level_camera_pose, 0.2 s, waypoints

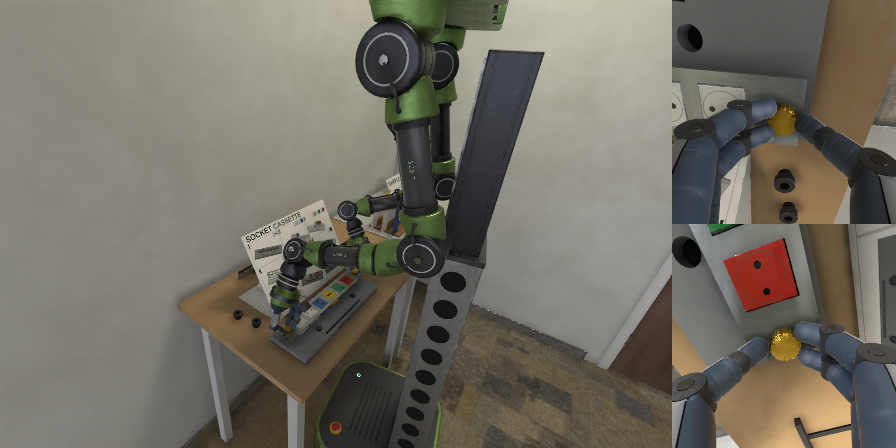R 116 702 990, -2 100 3, -68 -3 74, 22, tips 0 -21 145, 12 17 146, -12 18 146. L -102 700 683, 3 100 3, -58 4 -81, 15, tips 0 17 144, 12 -14 146, -12 -15 146. Base. Camera 1568, 3 46 89, 100 -6 0
R529675498498600503432497574022t500500500i500500500m500500500 L475675421503600503442504419015t500500500i500500500m500500500 B500500500

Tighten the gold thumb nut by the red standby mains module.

R529675497500600504486497599000t500519492i500485494m500486495 L474675421503600501412503453000t500493498i500507498m500505499 B501500500
